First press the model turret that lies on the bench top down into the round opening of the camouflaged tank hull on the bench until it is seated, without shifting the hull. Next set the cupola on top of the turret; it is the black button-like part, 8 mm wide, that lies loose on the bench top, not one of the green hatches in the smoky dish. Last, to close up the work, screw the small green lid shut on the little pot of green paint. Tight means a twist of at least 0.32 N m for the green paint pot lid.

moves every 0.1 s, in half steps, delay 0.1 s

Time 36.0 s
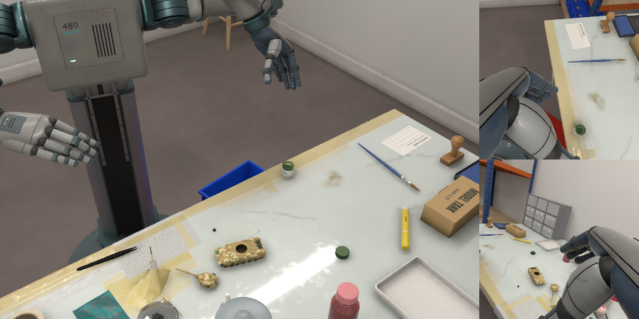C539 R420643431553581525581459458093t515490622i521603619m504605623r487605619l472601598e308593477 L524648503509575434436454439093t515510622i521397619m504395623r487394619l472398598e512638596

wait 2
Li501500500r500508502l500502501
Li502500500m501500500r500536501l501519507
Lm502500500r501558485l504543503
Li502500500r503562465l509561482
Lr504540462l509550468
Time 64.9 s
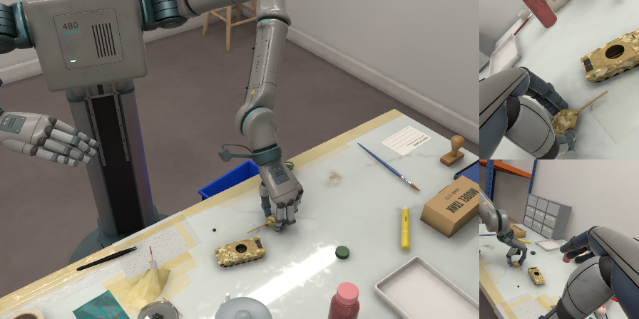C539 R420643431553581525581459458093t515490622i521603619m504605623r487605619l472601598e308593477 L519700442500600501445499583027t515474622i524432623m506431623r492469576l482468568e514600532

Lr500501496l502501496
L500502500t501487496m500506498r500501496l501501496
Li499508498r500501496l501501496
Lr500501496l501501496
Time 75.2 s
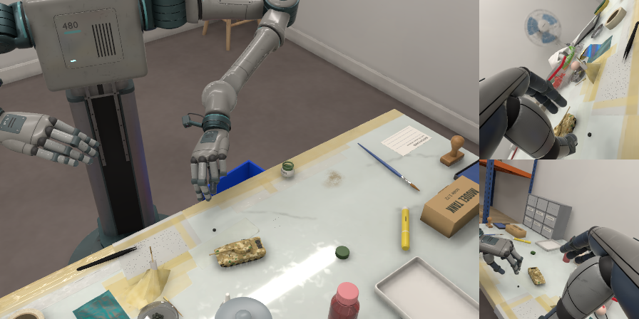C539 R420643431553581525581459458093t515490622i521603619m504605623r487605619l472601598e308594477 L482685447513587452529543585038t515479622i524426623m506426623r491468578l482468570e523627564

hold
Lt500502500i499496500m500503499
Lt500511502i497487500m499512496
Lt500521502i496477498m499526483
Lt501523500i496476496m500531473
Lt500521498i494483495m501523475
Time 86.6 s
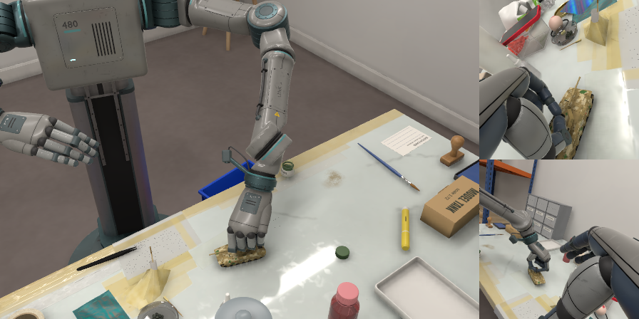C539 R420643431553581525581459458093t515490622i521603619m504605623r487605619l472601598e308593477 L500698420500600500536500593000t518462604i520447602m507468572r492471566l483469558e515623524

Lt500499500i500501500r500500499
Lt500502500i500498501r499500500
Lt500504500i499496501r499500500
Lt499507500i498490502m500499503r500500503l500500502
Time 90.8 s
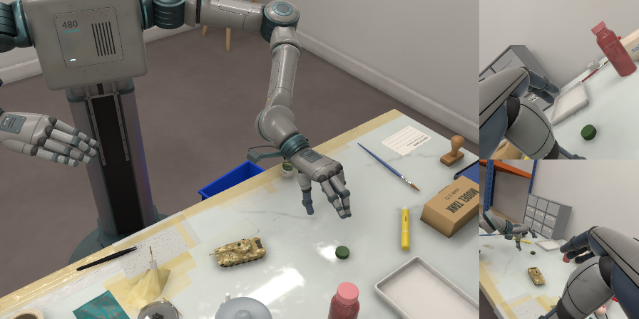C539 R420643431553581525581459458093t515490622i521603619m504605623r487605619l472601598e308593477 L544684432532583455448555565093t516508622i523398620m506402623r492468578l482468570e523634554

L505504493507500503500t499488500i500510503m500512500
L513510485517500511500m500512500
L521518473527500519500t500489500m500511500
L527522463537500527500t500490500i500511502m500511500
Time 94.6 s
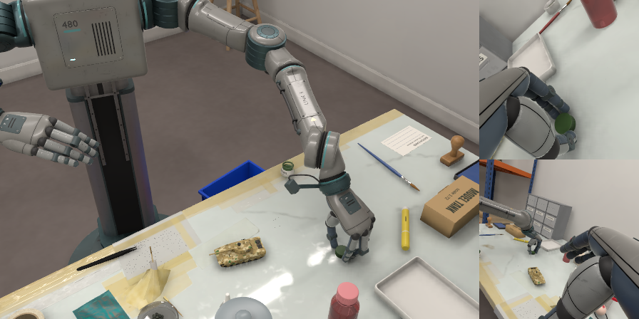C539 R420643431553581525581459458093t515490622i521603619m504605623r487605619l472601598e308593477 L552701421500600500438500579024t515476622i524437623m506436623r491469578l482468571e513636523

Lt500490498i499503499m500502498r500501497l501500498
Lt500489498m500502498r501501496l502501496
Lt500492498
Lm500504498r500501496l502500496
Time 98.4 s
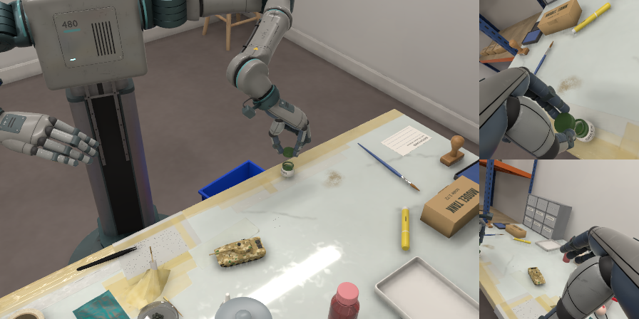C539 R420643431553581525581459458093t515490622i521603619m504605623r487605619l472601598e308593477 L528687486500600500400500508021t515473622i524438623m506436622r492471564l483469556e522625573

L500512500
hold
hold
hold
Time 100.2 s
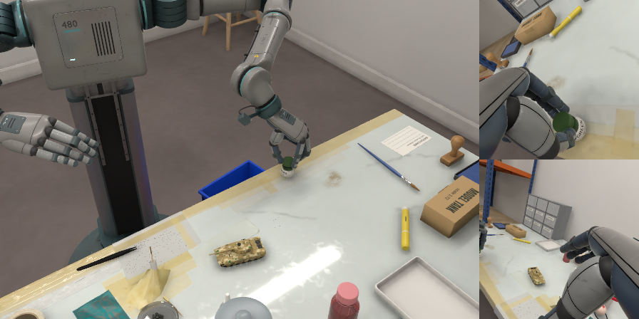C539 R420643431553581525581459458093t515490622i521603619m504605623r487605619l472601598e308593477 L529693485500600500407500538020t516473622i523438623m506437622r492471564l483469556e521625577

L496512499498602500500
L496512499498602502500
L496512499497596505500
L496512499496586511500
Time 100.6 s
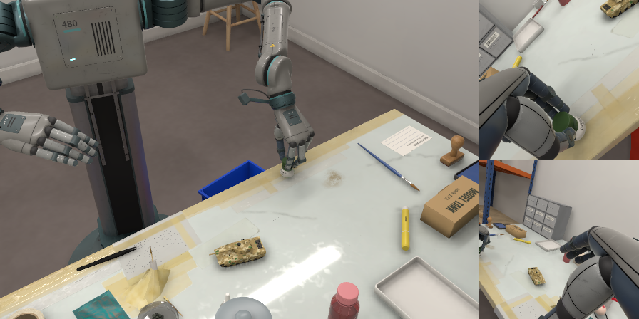C539 R420642431553581525581459458093t515490622i521603619m504605623r487605619l472601598e308593477 L528694485500600501459499591020t516473621i523438623m505438622r492471564l483469556e516622590

L498514500498588511500
L500516502500606498500
L500518502496618491500
L500516502497614495500
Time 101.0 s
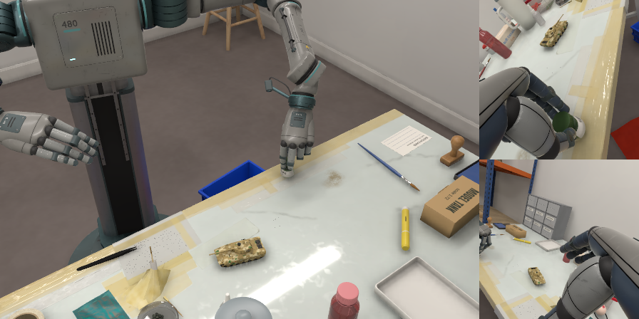C539 R420642432553581525581459458093t515490622i521603619m504605623r487605619l472601598e308593477 L527694485500600501541499591019t517473621i523439623m505438622r492471564l483469556e519624585

L500516502498602500500t499478492i498511497
L500514500500566502500
hold
Lt498478493m501508498
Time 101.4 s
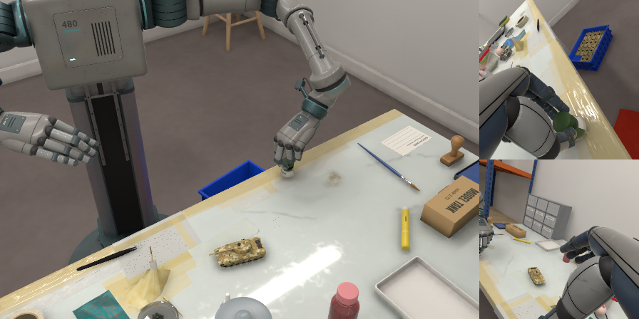C539 R420643431553581525581459459093t515490622i521603619m504605623r487605619l472601598e308593477 L527694485500600499579500561019t517473621i523438623m505438622r492471564l483469556e522625575

hold
L502502498500500500500t498482495i499509498m500507498
L502504500t500493498i500503499m499503498
L500508500502502502500t502501500i500499500m499500499r500500501l500499500
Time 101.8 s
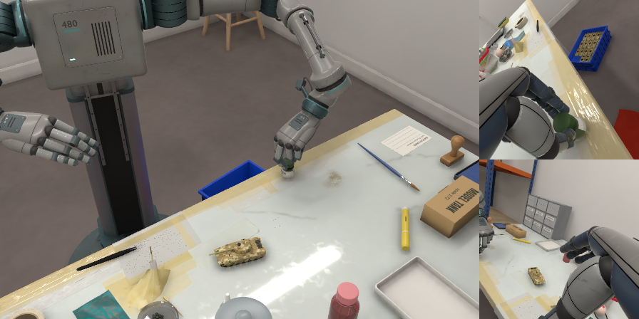C539 R420643431553581525581459458093t515490622i521603619m504605623r487605619l472601598e308593477 L527693485500600499579500561020t515473622i523439623m506437623r492471564l483469556e522625575

Lt502503499i500494500m500498499r500500499l500500499
L500506502t502504500i500494500m500496500r500500499l500501500
Lt500506500i500486500m500490500r500500504l499500504
L500500500500496500500t499504501i500490500m501489501r499501506l500500506
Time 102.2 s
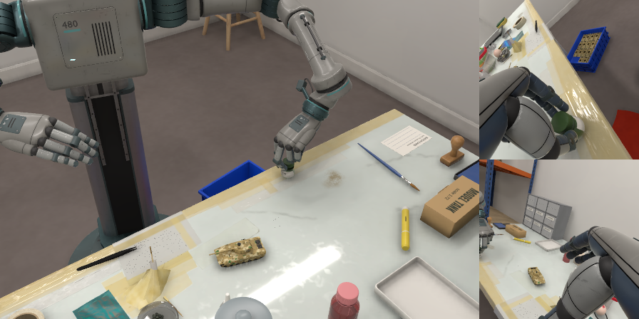C539 R420643431553581525581459458093t515490622i521603619m504605623r487605619l472601598e308593477 L527694485500600501580500561028t517477621i523433623m505434622r493471564l483469556e522625575

L500498500500460500500t498501501i500495500m501493501r499499509l500499510
L500498500500420500500r499498509l500499507
L500498502500406500500i500501500l500499508
L500496502500406498500
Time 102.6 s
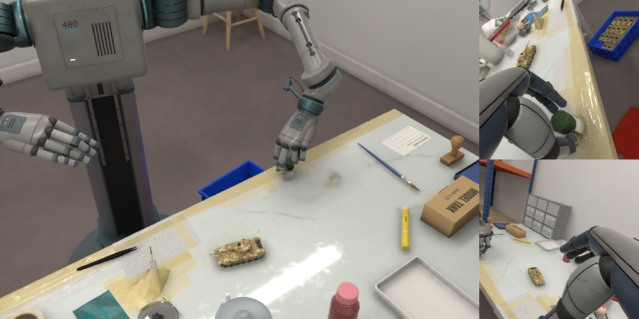C539 R420643431553581525581459458093t515490622i521603619m504605623r487605619l472601598e308593477 L527694485500600501550499587039t515480622i523426623m506426623r492470575l482468565e520625582

L500496500498416498500r500499502l500500504
L500498498498424500500
L500498498500430500500
L500498498500430500500l500499501
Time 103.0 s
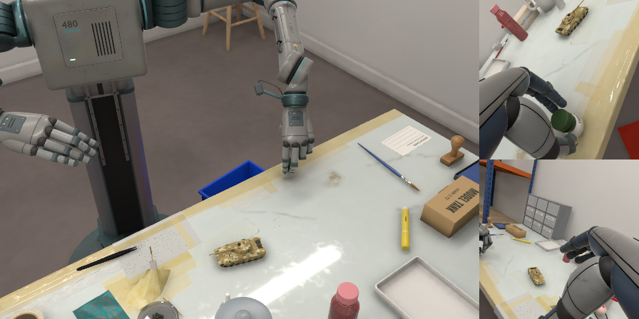C539 R420643431553581525581459458093t515490622i521603619m504605623r487605619l472601598e308593477 L528694485500600501490499600038t515479622i523426623m506426623r492469578l482468570e516623592

L500498498498430500500
L500498500500428500500
L502498500500422498500
L502500500500416498500
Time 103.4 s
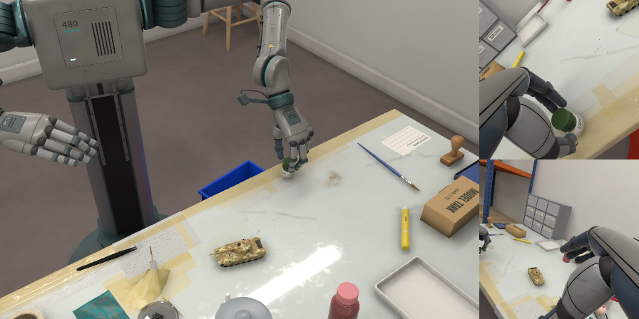C539 R420643431553581525581459458093t515490622i521603619m504605623r487605619l472601598e308593477 L528694485499600501440499580038t515479622i523426623m506426623r492468578l482468570e516623591

L502500498502408500500
L502500500502400502500
L502500500502416500500
L502498498503456497500
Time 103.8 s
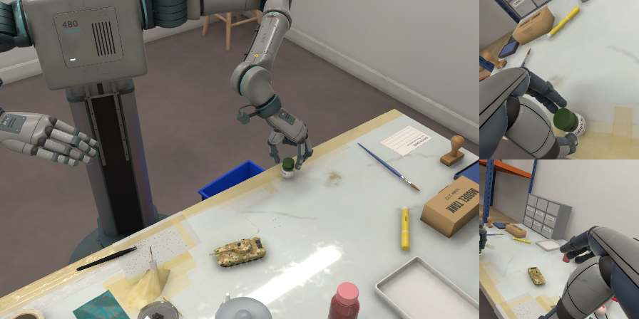C539 R420643431553581525581459458093t515490622i521603619m504605623r487605619l472601598e308593477 L528693485499600499403499523038t515479622i523426623m506426623r492468578l482468570e521625578

hold
L498500502
hold
Lt500494500i500508500m500505500
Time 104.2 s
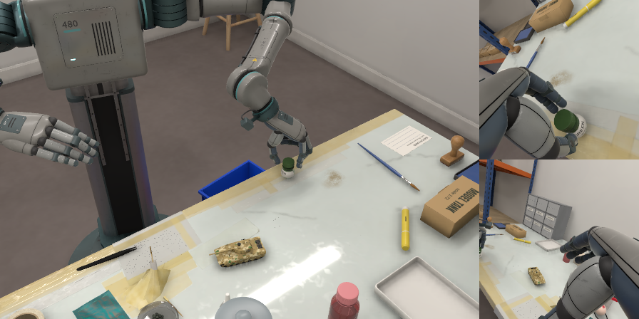C539 R420642431553581525581459459093t515490622i521603619m504605623r487605619l472601598e308593477 L528693485501600500401500512038t515479622i523426623m506426623r492468578l482468570e522626572

L499500496
Lt500494500i500509500m500505500
Lt500495500i500508499m500505500
Lt500495500i500505499m500505500
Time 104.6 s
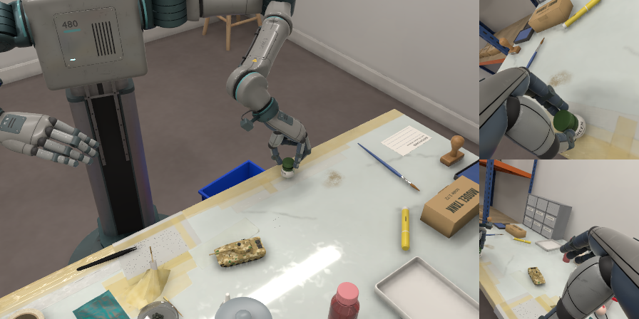C539 R420643431553581525581459458093t515490622i521603619m504605623r487605619l472601598e308593477 L528693485501600500401500512026t515474622i524434623m506431623r492468578l482468570e523626571

Lt500500499i500502500m500505500
Lt500500499m500505500
Lt500493498i500503499m500502499
Lt501483496i499508499m500505498r500501497l501501498
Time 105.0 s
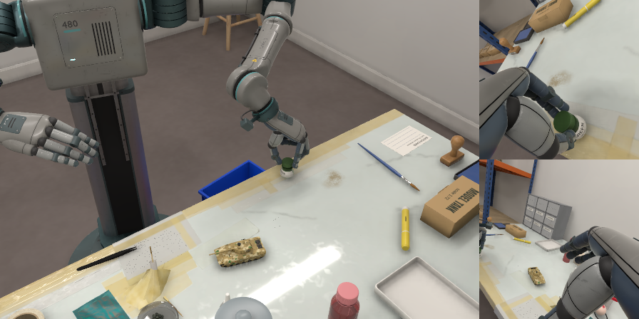C539 R420643431553581525581459458093t515490622i521603619m504605623r487605619l472601598e308593477 L528693485500600500401500512024t515475622i524436623m506436623r492468578l482468570e523626571

Lt502478493i499509498m500507497r500501496l501501496
Lt502480494i498510498m499508497r500501496l502501496
Lt502482494m499509496r500501496l502501496
Li498511497r500501496l502500496
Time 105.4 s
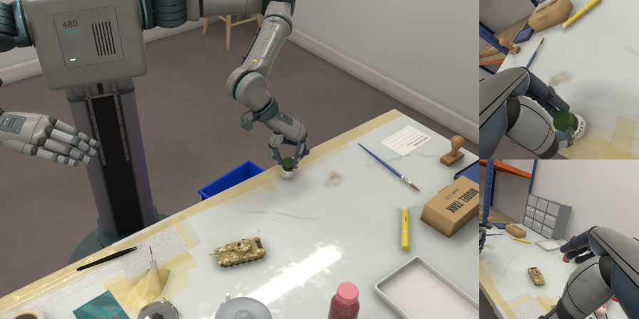C539 R420643431553581525581459458093t515490622i521603619m504605623r487605619l472601598e308593477 L528693485500600500401500512021t515471622i524436623m506435623r492469575l483469566e523626571

Lr500501496l501501496
Lm500508497r500501496l501501496
L502504500i498510498r500501496l500501496
L502514500
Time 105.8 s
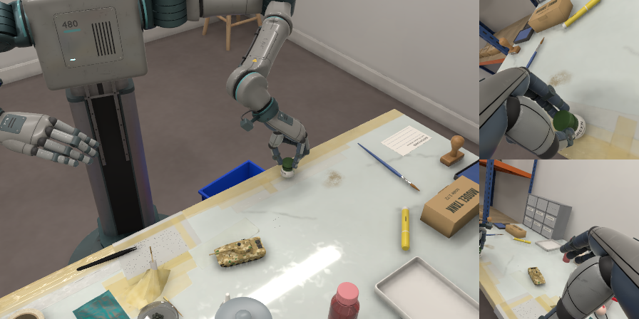C539 R420643431553581525581459458093t515490622i521603619m504605623r487605619l472601598e308593477 L528693485500600500401500512020t515471622i524436623m506436623r492471571l484470561e523626571

L500518500r500501496
L500516500500500502500t502479493i498511497m500509497r500501496l500499499
Lt503477491i498512497m500510496r500500496l500499499
Lt503475490i498513496m500511495l500499499
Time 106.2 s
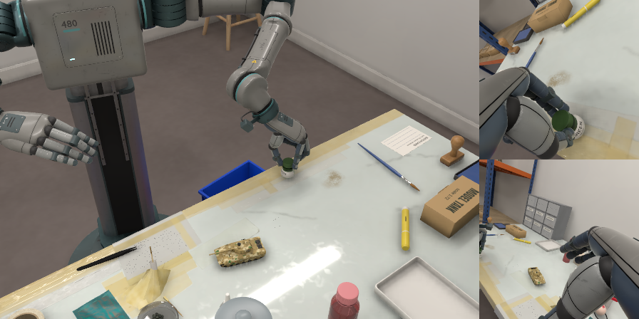C539 R420642432553581525581459459093t515490622i521603619m504605623r487605619l472601598e308593477 L528694484501600500401501512020t514472622i523437623m506436622r492472567l483470558e523626571

L498516502m500511496r500500497
L498516502500518502500r500500497
L498514500500558502500
L498514500502588502500
L498514500500598500500
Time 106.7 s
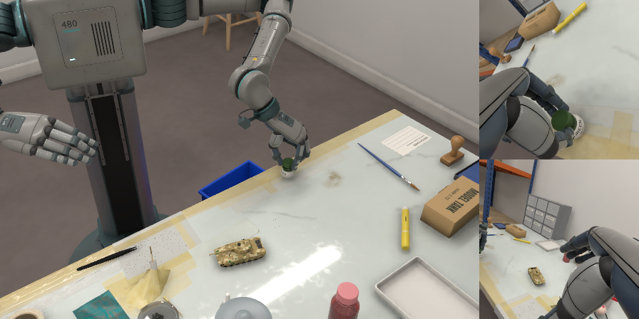C539 R420643431553581525581459458093t515490622i521603619m504605623r487605619l472601598e308593477 L528694484500600500405500531020t515471622i523436623m506436622r492472564l483469557e521625577

L498516500498602500500
L498514500500600500500
L498514500499596504500
L498514500496586511500
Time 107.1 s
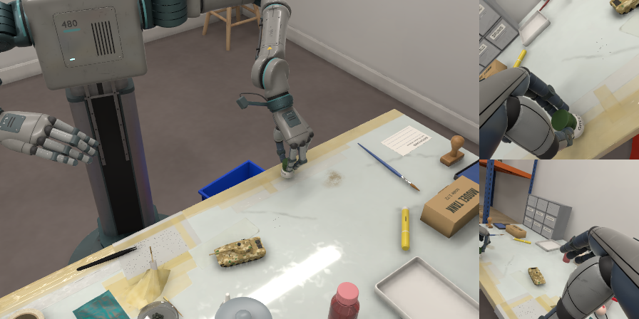C539 R420642432553581525581459458093t515490622i521603619m504605623r487605619l472601598e308593477 L528694484501600501452499588020t515471622i523436623m506436622r492472564l483469557e516624590

L498514500498588509500
L500516502500604498500
L502518502496614493500
L502518502497608497500
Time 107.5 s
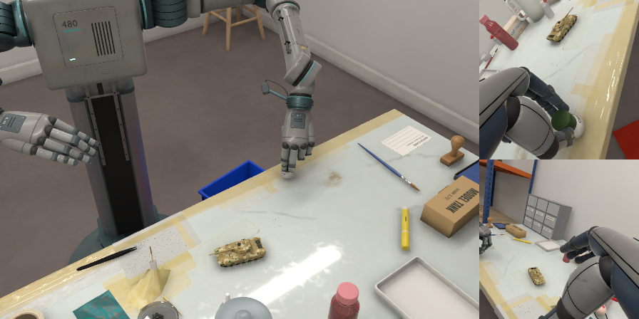C539 R420642432553581525581459458093t515490622i521603619m504605623r487605619l472601598e308593477 L528695484498600501520499598020t515471622i523436623m506436622r492472564l483469557e518625588

L500516502500602500500
L500516502500568502500
L500516502500528502500t500476492i498515497
hold
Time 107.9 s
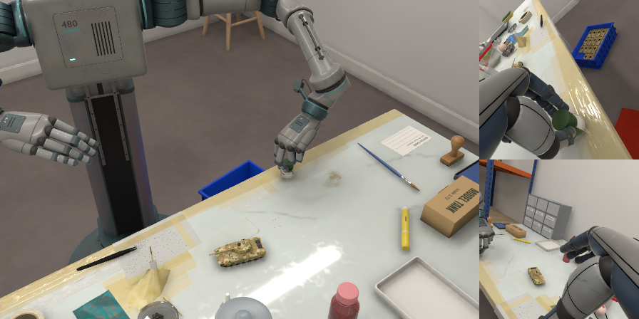C539 R420643431553581525581459458093t515490622i521603619m504605623r487605619l472601598e308593477 L528695484500600499578500563019t517471622i523436623m506437622r492472564l483469557e522625575

hold
L502498502t499479493i499512497m500508497
L503496503t500491497i499504499m500503499r500500499
L502500502t502500500i500498501m500499500r500500501
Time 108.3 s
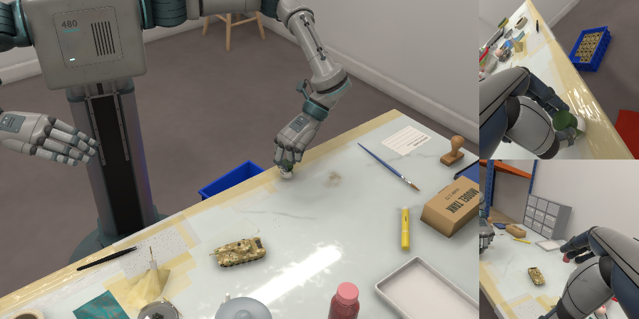C539 R420643431553581525581459458093t515490622i521603619m504605623r487605619l472601598e308593477 L527694484500600500579500561020t515472622i524437623m506437622r492472564l483469557e522625574

L500498502t503502500i499495501m500497500r499500500
L498498502t502504500i500493501m500496500r500500499
L497498503t500506500i499492500m500492500r500500503l500500505
Lt499504499i500493499m500494500r500499506
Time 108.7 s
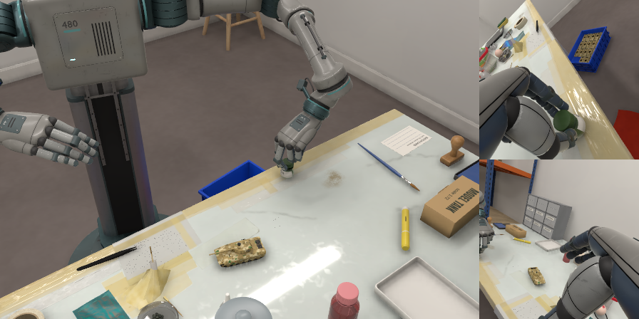C539 R420642431553581525581459458093t515490622i521603619m504605623r487605619l472601598e308593477 L527694485500600500579500561028t517475622i524431624m506433623r492472565l483469557e522625575

Li500497499l500499510
L498500500t499500500r499498508l500500505
Lt499499500r499498506
L500500500t499495500i500507499m500504500r499498506l500499506
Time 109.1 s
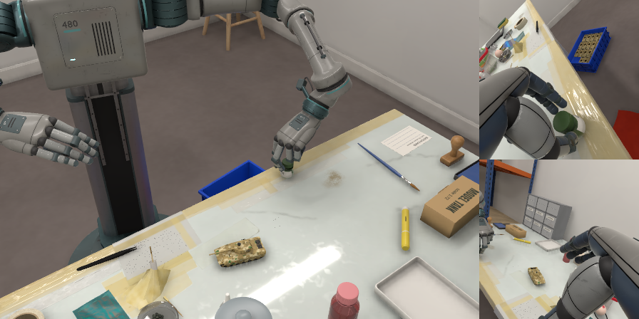C539 R420643431553581525581459458093t515490622i521603619m504605623r487605619l472601598e308593477 L527694485500600500579500561036t516478622i523427623m506427623r492471572l483469565e522625575

Lt499495500i500504500
L500498500m500504500
Lt500496500i500502500m500504500
Lt500496500i500503500m500504500r500500499
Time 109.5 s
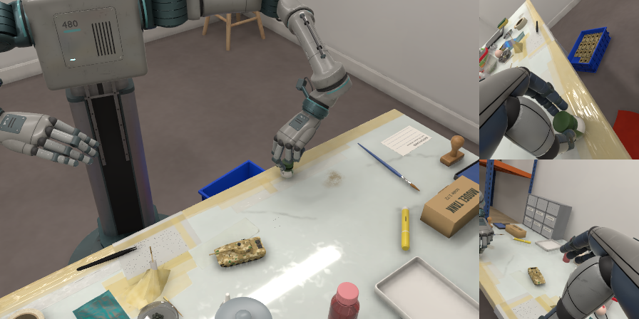C539 R420643431553581525581459458093t515490622i521603619m504605623r487605619l472601598e308593477 L527693485500600500579500561028t515474622i523431623m506431623r491468579l482468570e522625576

Lt500496500i500504500m500504500
Lt500501500i500503500m500499500
Li500504500m500499500
Li500504500
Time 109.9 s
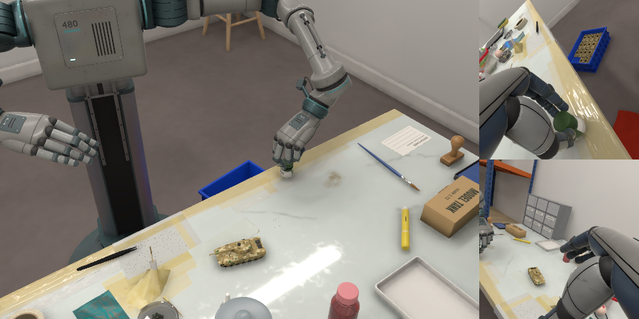C539 R420643431553581525581459458093t515490622i521603619m504605623r487605619l472601598e308593477 L527693485500600500579500561024t515473622i523435623m506433623r491468579l482468570e522625576

hold
Lt501493498i500501499m500503499r500501498
Lt501490498i500501500m500504499r500501496l501500497
Ll501501496
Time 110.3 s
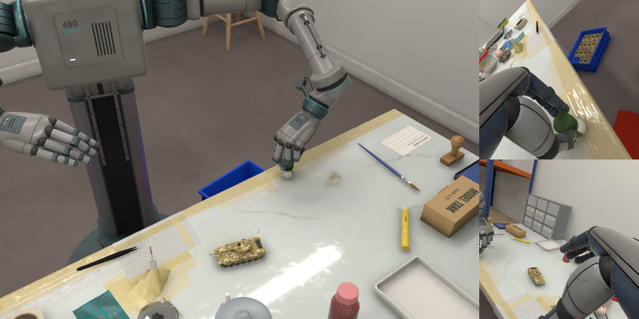C539 R420643431553581525581459458093t515490622i521603619m504605623r487605619l472601598e308593477 L527693485500600500579500561024t515474622i524437623m506433623r491468579l482468570e522625576

Li499504499m500504499r500501496
Lt501491498i499505499r500501496l501501496
Lt501490497i499507498m500506498r500501496l501501496
Li499506499r500501496
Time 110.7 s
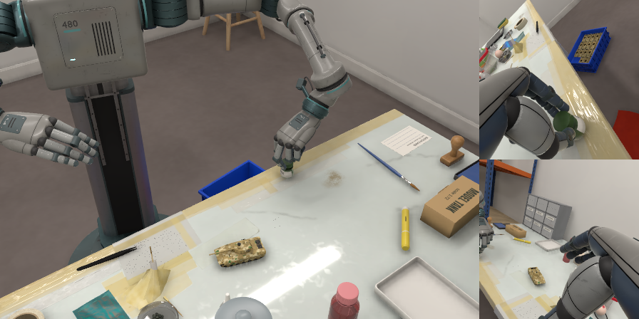C539 R420643431553581525581459458093t515490622i521603619m504605623r487605619l472601598e308593477 L527693485500600500579500561022t515472622i524436623m506434623r491470574l483469564e522625576

Lr500501496l501500496
Lr500501496
hold
Lr500501496l500500498
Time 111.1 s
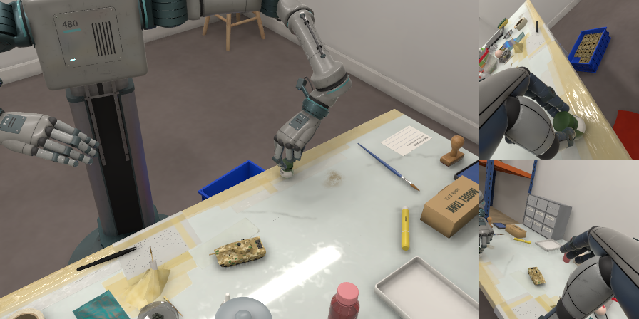C539 R420643431553581525581459458093t515490622i521603619m504605623r487605619l472601598e308593477 L527693485500600500579500561021t515472622i524437623m506434623r491471570l484470560e522625576

hold
Lr500500496l500499498
hold
Rr500499500 Lr500500497
Ri501500500m501500500r500482503l500494503 Lr500500497
Ri502500500m502500500r501452496l501474507
Rr502437476l507445495
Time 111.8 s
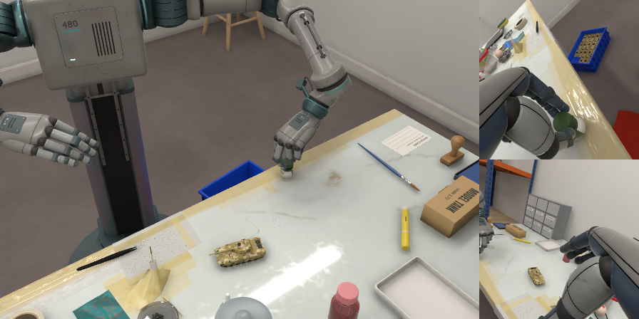C539 R420643431553581525581459458093t515490622i521603619m504605623r487602620l472601599e308593477 L527693485500600500579500561021t515472622i524437623m506434623r492471565l483469556e522625576

Ri502500500r503447462l509440475
Rr503471462l508458467
Rr501490482l503483476
Rr501498495l503496489
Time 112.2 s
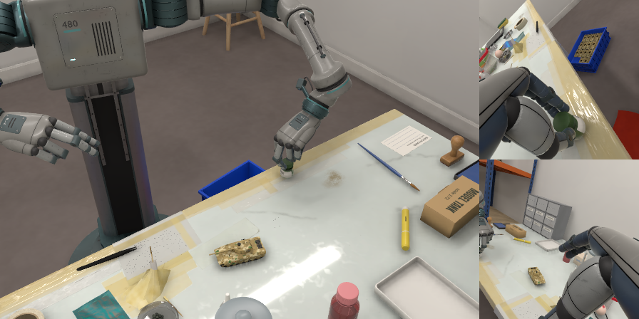C539 R420643431553581525581459458093t515490622i524603619m506605623r490535588l479537583e308593477 L527693485500600500579500561021t515472622i524437623m506434623r492471565l483469556e522625576

Rt500506500i500495502m500494500r500499495l502499495
R502502502506500499500t500512500i500490503m500488500 L500494500
R507506503514500499500t500512500m500488500r500499496 L500484500
R511514504528502498500t500511500i500490502m500488500 L493464497501496504500
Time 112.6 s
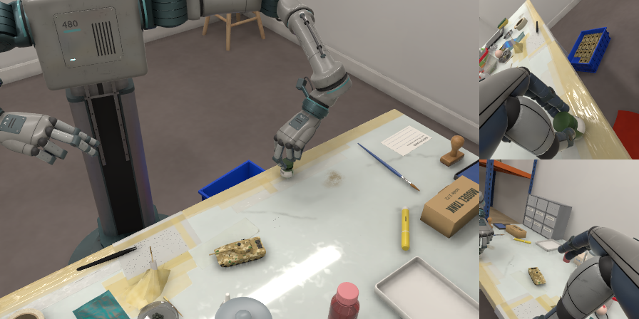C539 R420643431554580526581460458089t515496622i524599621m506600623r491532580l482533571e308593476 L527693485500600500579500561021t515472622i524437623m506434623r492471565l483469556e522625576

R515520505540502497500t500512500i500488501m500488500 L484442493500488510500
R520524506550502495500t500503500i500499500m501500500 L475420489500478520500
R524528507560502495500t500507500i499498501m500498500r500499497l500499499 L466402483500472529500t501487496i499506498m500506498
R524532509562504495500t500499500i500496500m500496500r500500499l500500501 L458400478499468533500t501485496i499507499
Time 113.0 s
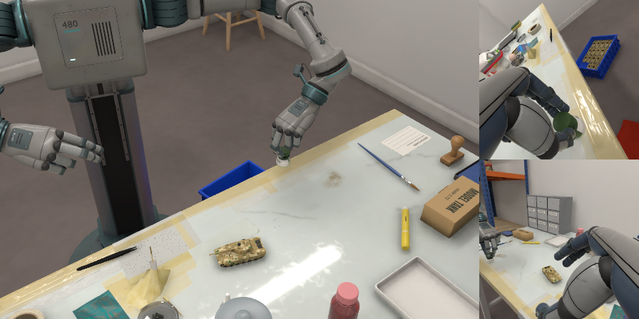C539 R424646433555568547580472447063t515509622i524586623m506586623r491532579l482533570e313595471 L524681484492600499573506568021t515472622i524437623m506434623r492471565l483469556e521625578

R525532511562504495500t500501500m500495500l500500501 L450406476500466537500t501485495i499508498m500507497
R525532513562504495500t500501500i500496500m500496500 L434418471500464537500
R525532513562504495500t500501500i500501500 L423434466500464537500
R523532513562504493500t500506499i500498500m500496499r500499498l501500499 L414444462500462537500r500500498
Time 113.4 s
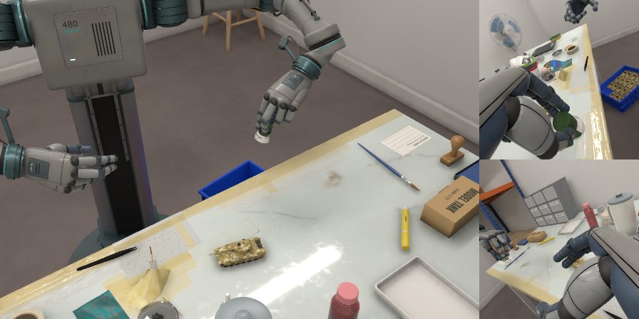C539 R429652437559537572578498437059t515509622i524583623m506584623r491532578l482532570e320601464 L511660478467594494549523584021t515471622i524437623m507434622r492471565l483469556e520625583

R523534513562504495500t500502500i500499500m500499500r500500499l500500501 L409448460500462537500
R526532517562502495500t500504500i500497500m500497500l501500500 L410452462499464535500
R531530518562504495500t500499500i500501500m500501500l500500501 L419458467499468533500
R538528522562504495500i500501500 L437468475497476525500
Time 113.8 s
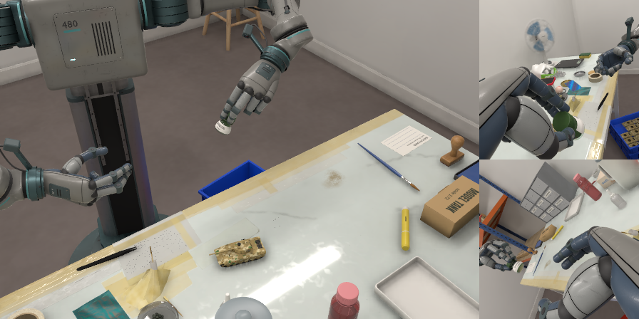C539 R435658440561497579577525441054t515513622i524582623m506581623r491531578l482532570e326611459 L491648468447582481516531594021t515472622i524437623m507435622r492471565l483469556e519625585

R545522529562504495500i500501500 L460480484498484517500
R559516536564504494500 L482492492
R566510541562504495500
R569508544563504497500 L500500500
